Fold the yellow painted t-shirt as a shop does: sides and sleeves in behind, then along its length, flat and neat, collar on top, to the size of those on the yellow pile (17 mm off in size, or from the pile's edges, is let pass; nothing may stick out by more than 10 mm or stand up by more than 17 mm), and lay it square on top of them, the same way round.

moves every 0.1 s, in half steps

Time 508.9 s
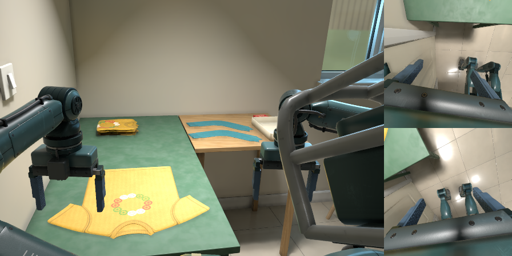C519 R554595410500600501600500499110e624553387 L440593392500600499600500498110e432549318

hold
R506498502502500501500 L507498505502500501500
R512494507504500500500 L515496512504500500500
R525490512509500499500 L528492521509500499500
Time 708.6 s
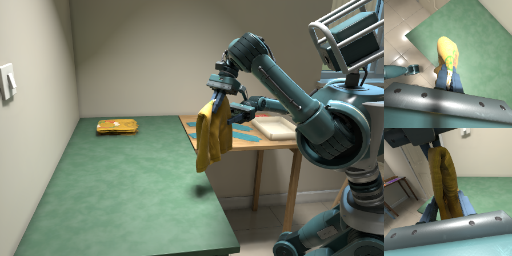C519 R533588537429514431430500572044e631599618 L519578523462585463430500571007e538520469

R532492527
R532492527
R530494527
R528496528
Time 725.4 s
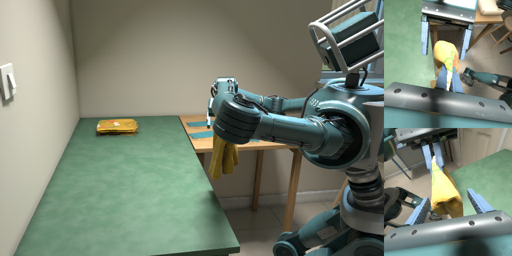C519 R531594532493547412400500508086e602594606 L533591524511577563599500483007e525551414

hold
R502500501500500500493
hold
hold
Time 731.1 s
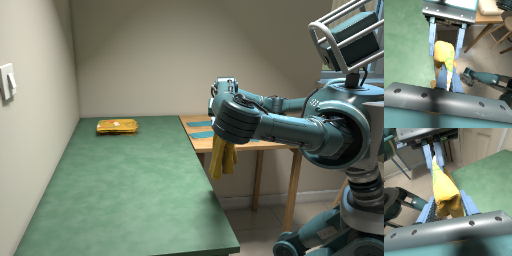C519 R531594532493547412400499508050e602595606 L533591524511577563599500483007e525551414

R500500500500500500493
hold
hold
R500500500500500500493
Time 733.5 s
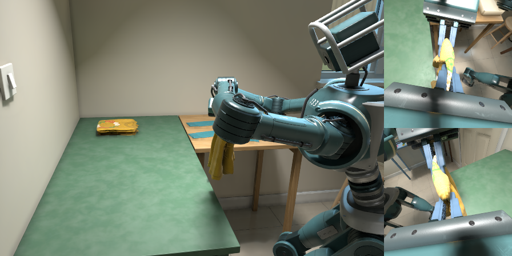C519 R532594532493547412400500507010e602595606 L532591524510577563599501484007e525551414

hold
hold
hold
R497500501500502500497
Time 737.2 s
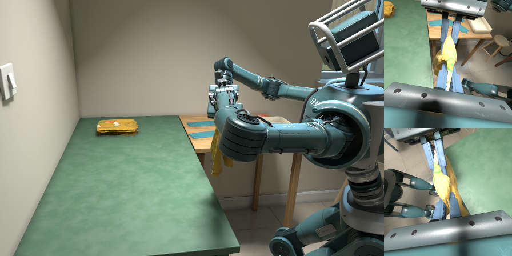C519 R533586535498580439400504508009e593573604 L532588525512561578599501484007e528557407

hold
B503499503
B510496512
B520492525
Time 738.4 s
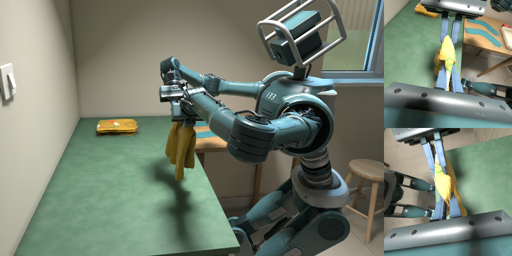C519 R489586525521579443404504471009e520573612 L493588516482561577598501522007e532558405

B555480569
B550481563
B542484554
B533487543
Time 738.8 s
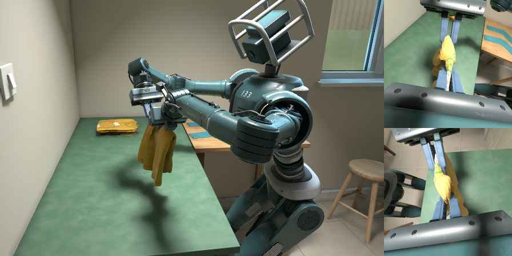C519 R469587515531579448412504453009e483573605 L474588506468561572592500540007e534558404

B524490531
B514494518
hold
hold
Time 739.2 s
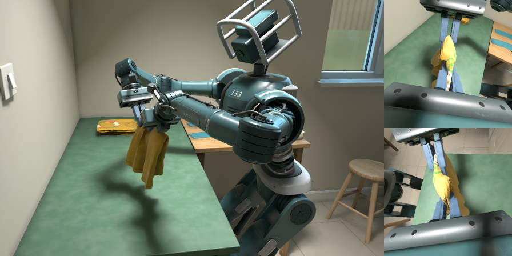C519 R463586510534579450415504448009e471573602 L469588502464561570589500545007e535558404

hold
hold
hold
hold
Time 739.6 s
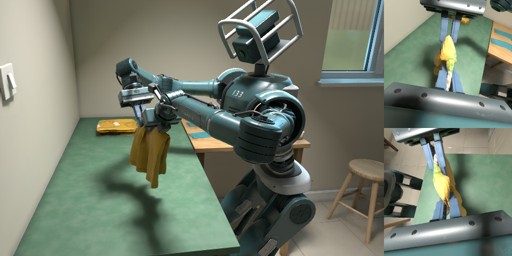C519 R463586510534579450415504448009e472573602 L469588502464561570589501545007e535558404

R500500500 L500500500500500500500
L500500500
hold
hold
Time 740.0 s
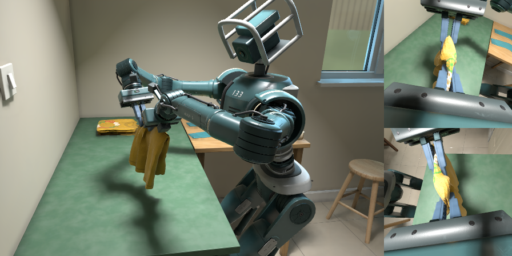C519 R463586510534579450415504448009e471573602 L469588502464561570589501545007e535558404

hold
hold
hold
hold
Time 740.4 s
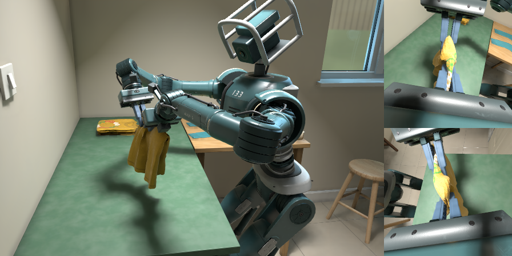C519 R463586510534579450415504448009e471573602 L469588502464561570589501545007e535558404

hold
hold
hold
hold
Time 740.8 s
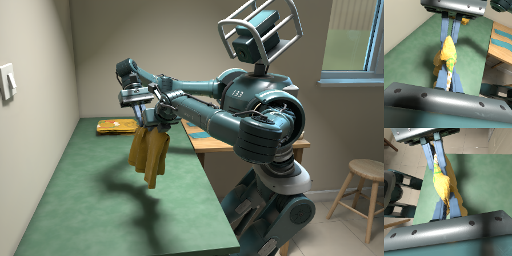C519 R463586510534579450415504448009e471573602 L469588502464561570589501545007e535558404

hold
hold
hold
hold
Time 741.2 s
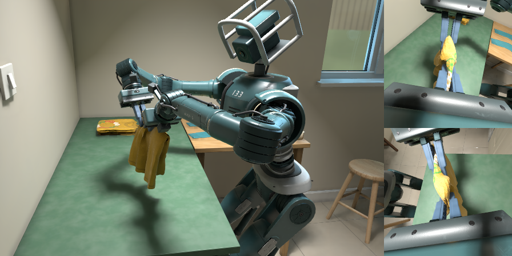C519 R463586510534579450415504448009e471573602 L469588502464561570589501545007e535558404

hold
hold
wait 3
R504500501500502500500 L504500500500502500500
R510502502500504500500 L510502502498506499500
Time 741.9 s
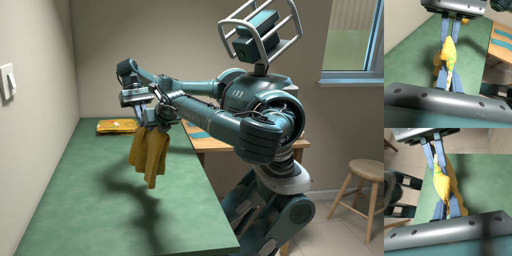C519 R464587510534579449414504449009e472573602 L470588502464561571590501544007e535558404

R515502501498506499500 L515504501498508499500
R518504503498508499500 L517504500498508499500
R524506505498510499500 L523504502498510499500
R528508504496512499500 L526506504497512497500
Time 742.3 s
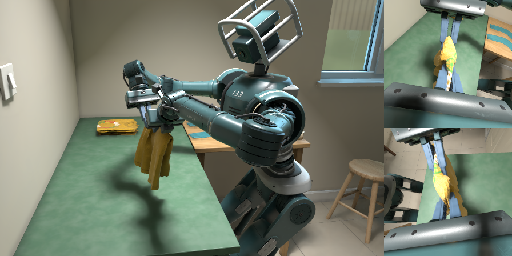C519 R469588511531579446411504455009e472575606 L474589502470562572592501538007e536559403

R533508504496514499500 L529506503496514499500
R536510505496516499500 L533508502496516499500
R541510505496516499500 L537510504496516499500
R541510505496516499500 L537510504496516499500
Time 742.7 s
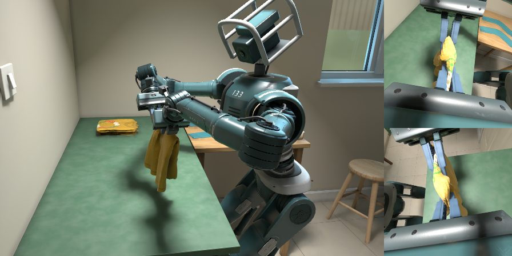C519 R477590512525577441407504465009e474578613 L481591503478565573596501528007e537560403

R541510505496516499500 L537510504496516499500
R541510505498514499500 L537510504496516499500
R541510505498514499500e510498525 L537512504496514499500
R541512505496514499500e511496528 L537512504496514499500
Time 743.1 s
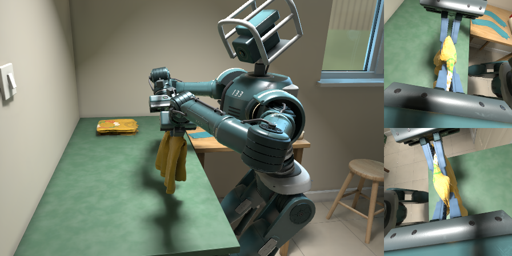C519 R486592513519575437403504475009e477578618 L489593504487567573598501517007e539561402

R541512505496512500500e509500521 L537512504498514499500
R539512504497512501500 L537514504498512499500e510502497
R541512505498512499500 L539514504496512499500e507496498
R541514505498512499500 L536514505496512499500
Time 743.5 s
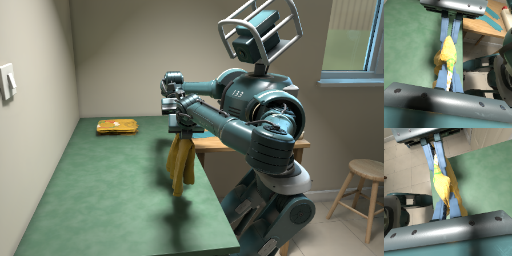C519 R495595515514574434401503483009e478578622 L497596505493568573600501509007e541562401

R536514505498512499500 L533514504498512499500
R531510503498510499500 L531514503498510499500
R527510502498506499500 L526512504498506499500
R523508502497504501500 L520510503498506499500
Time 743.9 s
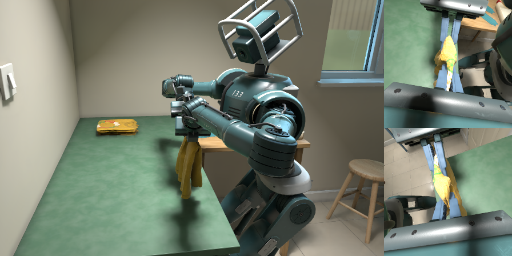C519 R501598515510573433401503489009e479579623 L503598505498569573600500503007e542563401

R516506502497504501500 L515508501
R510506502500504500500 L512506502498504499500
R504508501 L506508502
R496510499498502499500 L499510502
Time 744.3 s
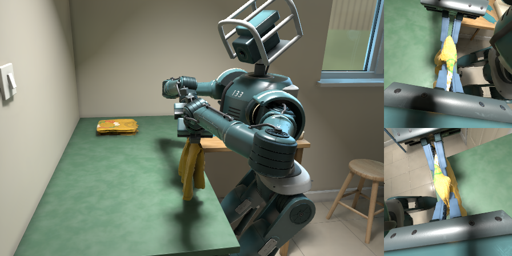C519 R503600516509573432400503491009e479580623 L505600506499569572600500501007e542563401

R492514499 L494516500
R489520500499500497500 L489520500499502497500
R485524501499500497500 L487522501497500497500
R482524502498500495500 L483524500497500497500
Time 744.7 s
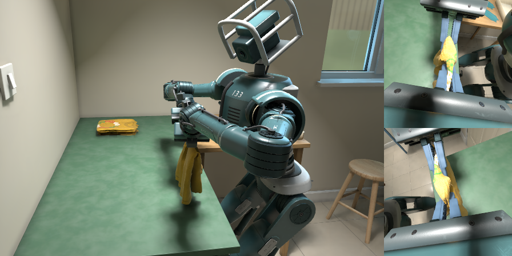C519 R501604516510572431401505491009e480583625 L502604506500570571600499501007e540564401

R478524500498502495500 L478524500498500495500
R474524501498502493500 L474524501498502493500
R470522501499500491500 L470520499499502491500
R466520500500500489500 L468518500500500489500e473500509
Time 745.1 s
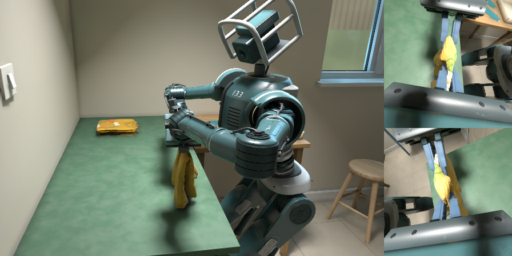C519 R495609516515570431401511491009e483587627 L496609505505570571600493500007e535566403

R464518499502502490500 L468516500500500489500e472496511
R466518500502502490500 L466516500500500489500
R466518500499500491500 L466516500500500489500
R466516500499500491500 L466516500500500489500
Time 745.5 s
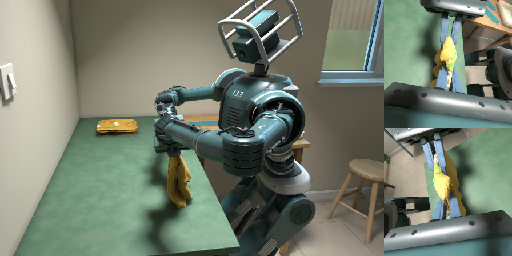C519 R488613515520569431402518490009e484590627 L489612505510570571599485501007e529566406

R468516500500502489500 L466514500500500489500
R468516500500502489500 L468514500500500489500
R466518500500500489500 L467514502500500489500
R465518502500500489500 L468516500500502489500
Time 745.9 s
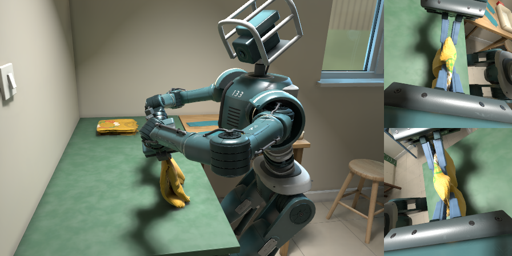C519 R480616515525568431404526490008e484592626 L482616505516569571597477501007e522568409

R465518502500502489500 L468516500502502490500
R468518500502502490500 L468516500502500490500
R468520499502500490500 L468516500500500489500
R468520499499500491500 L468518500499500491500e472504522
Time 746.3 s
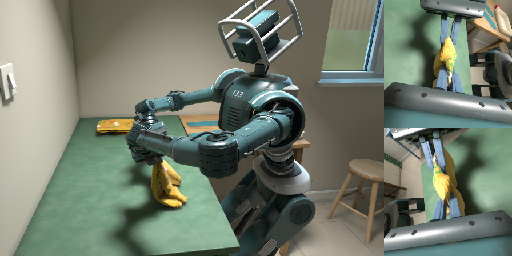C519 R473620515531566431406534491009e483595624 L474619505521567571595470500007e517571414

R470522501499502491500 L470520501499500491500
R470522501501502492500 L470520499499500491500
R470524499502500490500 L470522499500500489500
R470524499502500490500 L470524499502500490500
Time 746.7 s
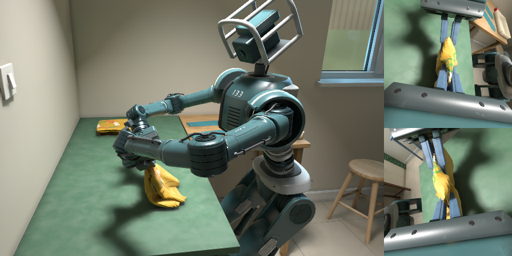C519 R467625515535563431409540491008e483598620 L468624505526566571593463501007e511573418

R472524500499502491500 L474522501501500492500
R476522501500502494497 L478518502500500494500
R480518501500500494504 L480516501500502494500
R485514501e495500490 L484514498500502494500
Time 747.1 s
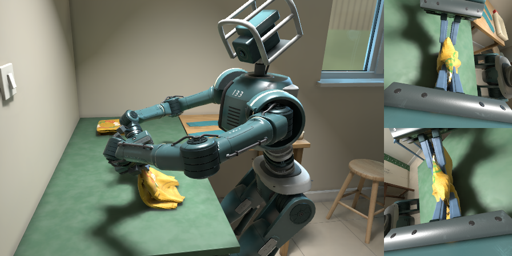C519 R462629515539561431411545490009e482600617 L463628505529564571591458500007e507577423

R487512499501500498500e496498494 L489510500500500496500
R492508499501502498500 L494506500
R496504500 L496504500
hold
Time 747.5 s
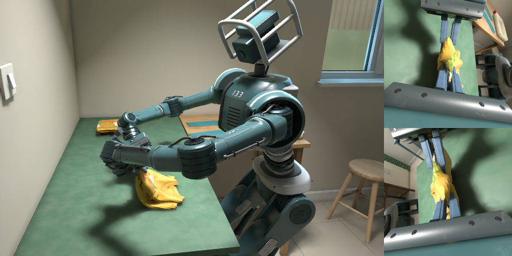C519 R460631515539561431412546491009e482600616 L461630505530564571590457500007e505578425

hold
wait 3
R498502499501500498500 L498502499499500497500
R494506500499500497500 L496504499
R491508501499500497500 L494506500500502496500
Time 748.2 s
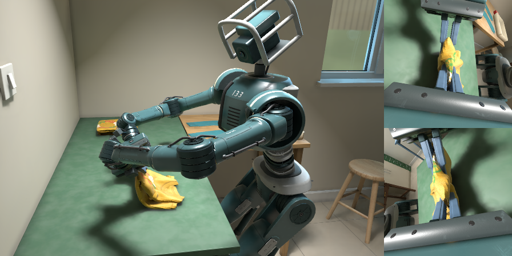C519 R460631515540560431412547491009e481600615 L461630505530564571590456501007e505578425

R489508500500502496500 L491506501500502496500
R487510499500502496500 L487510501500502496500
R485514501498502495500 L485512501498502495500e486500520
R483516500498502495500 L483512500498502495500e485500522
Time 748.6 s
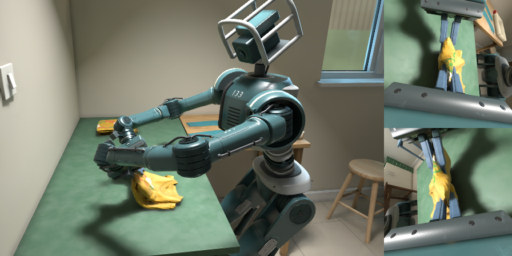C519 R457634515541558430414550491009e481602614 L458632505533564570588453500007e502579429

R483514500498502495500 L483512500498502495500e484506524
R482514502498502495500 L483514500498502493500e486508525
R480516501500500494500 L481512499498500493500
R481514499500500494500 L481512499498502493500
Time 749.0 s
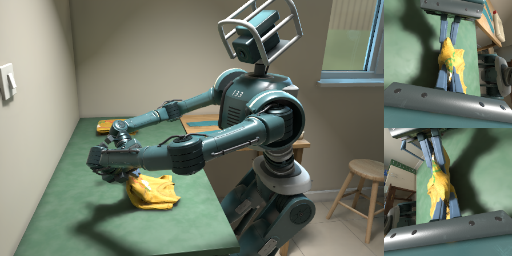C519 R453637515543555429416554490009e481603610 L453635505536563569586449501007e499581434

R481512499500502496500 L481512499498502495500
R482514502498502495500 L480510501498500495500
R482512502498502495500 L482510502500500496500
R485512501500502496500 L485510501500502496500
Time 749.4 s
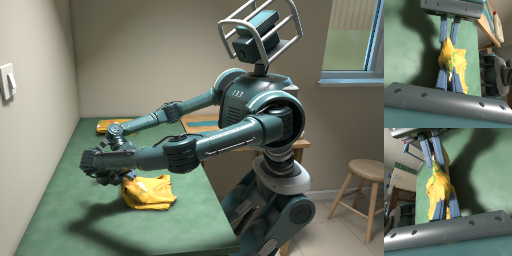C519 R449639515544552427418556491009e480604606 L450638505539562568584446500007e496583441

R487510499 L487508499e493518523
R489506500501500498500 L492504499499500497500
R494504500501500498512 L494504498499500497500
R496502500
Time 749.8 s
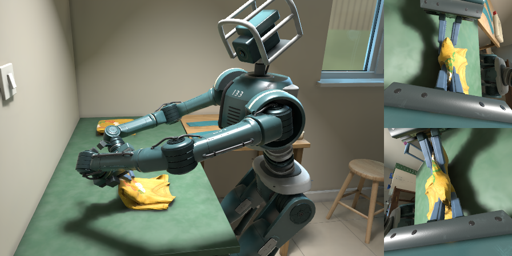C519 R447641515545552427419558491019e480604604 L448639505540562567584445501007e494585445

hold
hold
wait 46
R500500500500500500514
hold
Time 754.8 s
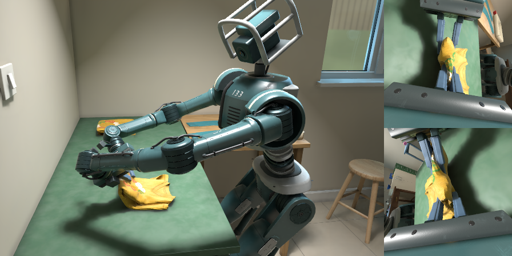C519 R447641515545552427419558491026e480604604 L448639505540562567584445500007e494585445

hold
hold
hold
R497498503
R493494508
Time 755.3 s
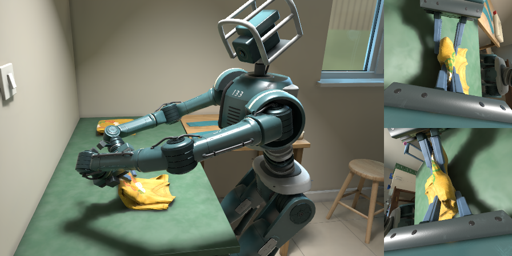C519 R447641515545552427419558491035e480604604 L448639505540562567584445500007e494585445

R488490510
R486488514
R485486516
R484484520
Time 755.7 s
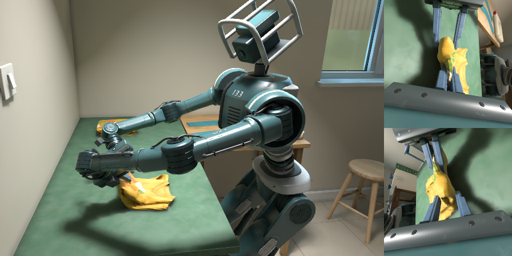C519 R444638518545552427419558491035e479603604 L448639505540562567584445500007e494585445

R483480523
R484478524
R487480523503504499500
R487482523508510501500
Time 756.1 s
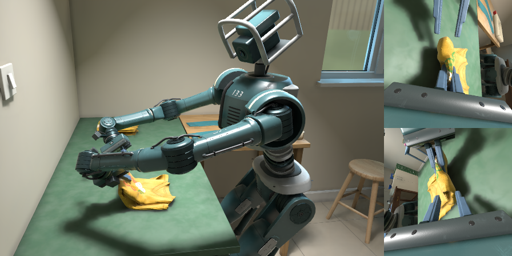C519 R441634523544552427419558492035e479600606 L448639505540562567584445500007e494585445

R490484522515518501500
R493486519518524503500e505474549
R496488516521526502500e507474548
R498490516521526502511e508476541
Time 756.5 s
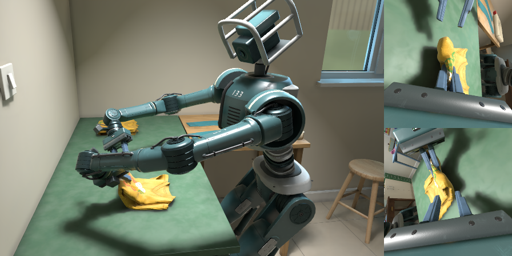C519 R439631527532562428418556513035e480596615 L448639505541562567583445500007e494586445

R501492515521526502500
R505490515521528502500
R512490513521528502500
R518490513521526502500
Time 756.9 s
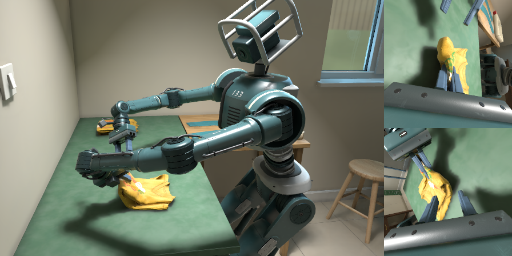C519 R440629531516574434423551538046e482590623 L448639505540562567584445500007e494585445

R522492515521526502500
R525490514521526502500
R529492513521526502500
R535492514521526502500
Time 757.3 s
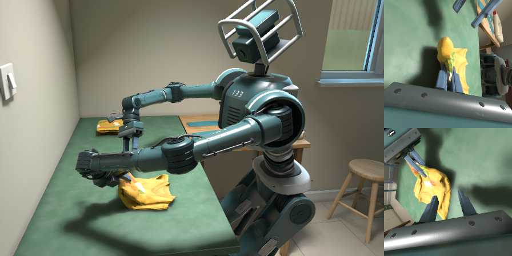C519 R446627534503583445432542560046e483585629 L448639505541562567583445500007e494585445

R540492513521526502500
R544492513522526500500
R549492512521528502500e497472501
R553492512521528502500e496470500
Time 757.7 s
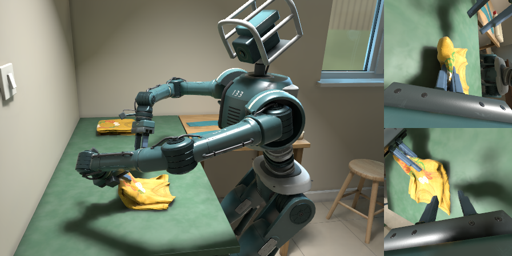C519 R455626537492591459445530578046e484579631 L448639505541562567583445500007e494585445

R558494509521526502500
R561496508522526500500
R564494507521526502500
R566496506519526501500
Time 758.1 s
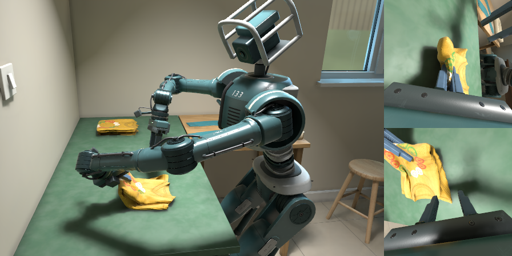C519 R469625539484596476462516591046e481575627 L448639505541562567583445500007e494586445

R562496505517522500500
R558498505515520499500
R550500504513518501500
R542500503511514500500
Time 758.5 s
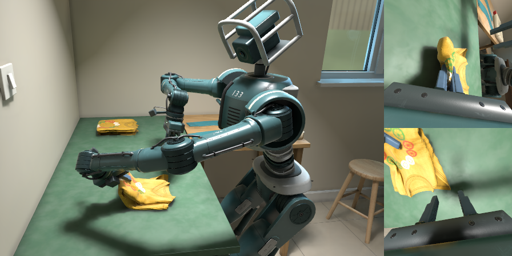C519 R481624540480597490476505597046e477573620 L448639505540562567584445500007e494586445

R533500502509510499500e487488472
R525500501506508500500
hold
R504500500
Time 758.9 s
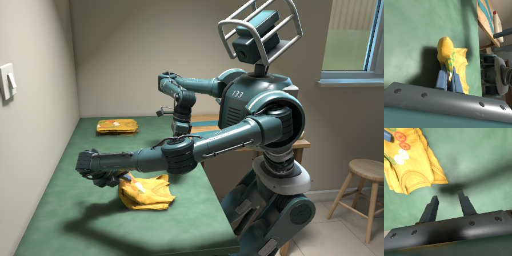C519 R486624541479598496482501598046e475571615 L448639505540562567584445500007e494586445

hold
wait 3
R501500498
R503500499
hold
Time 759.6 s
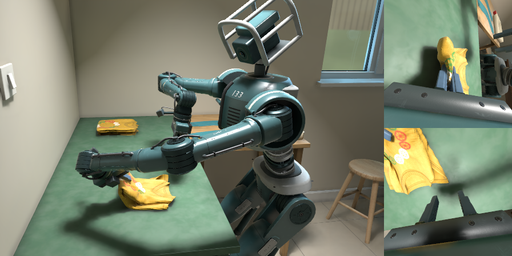C519 R487624540479598495482501598046e475571615 L448639505540562567584445500007e494586445

hold
hold
R496504499503500499500
R494510500503500497497
R490516498502500494500
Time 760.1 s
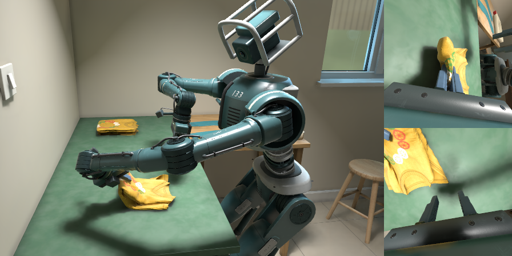C519 R486625540481598497482500598046e475571614 L448639505540562567584445500007e494586445

R485520499500500494500
R484526498501500492500
R482532497501500492496
R482534497501500492500
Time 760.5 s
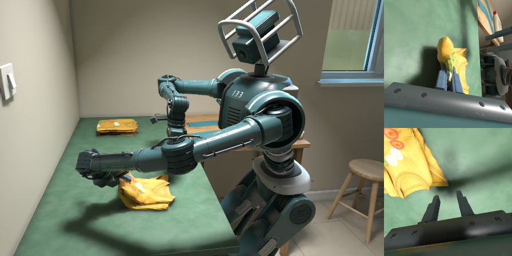C519 R483631540486599498482500598039e475575615 L448639505540562567584445500007e494586445

R484534498503500493500
R485532499503500493500
R488532498500500494497
R492532499500500494500
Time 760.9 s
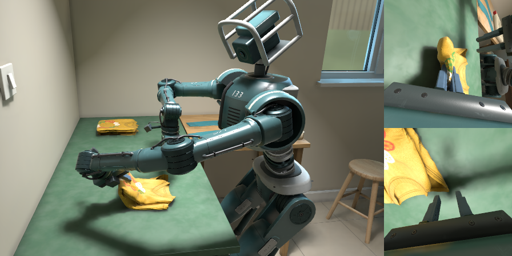C519 R479638539492600499482500598036e475579615 L448639505540562567584445500007e494586445

R494532500
R496532499501500496500
R496532499500500494500
R497530501
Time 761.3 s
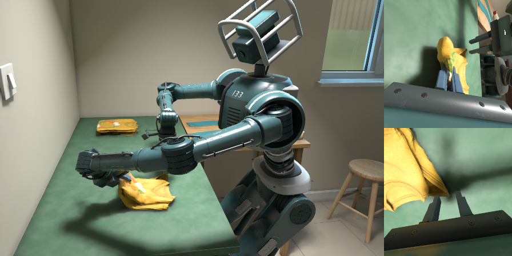C519 R478645539496600500482500598036e476583614 L448639505540562567584445500007e494586445

R499526502501500498500
R500522500
R500518500
R500512500e499496497
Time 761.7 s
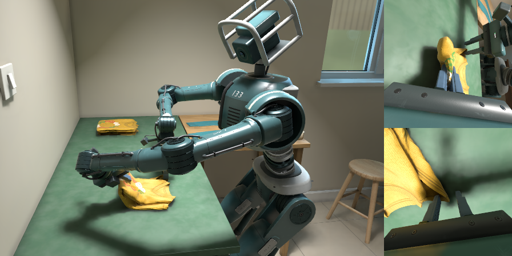C519 R478650539497600500482499598036e476586614 L448639505540562567584445500007e494586445

R500508500e499496502
R500506500
R500504500
R500502500
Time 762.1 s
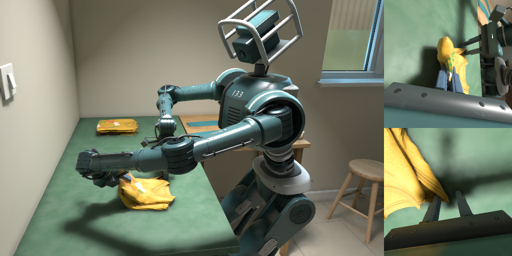C519 R478651539497600500482500598036e476585614 L448639505540562567584445500007e494586445

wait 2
R500500500500500500496
hold
R500502500
hold
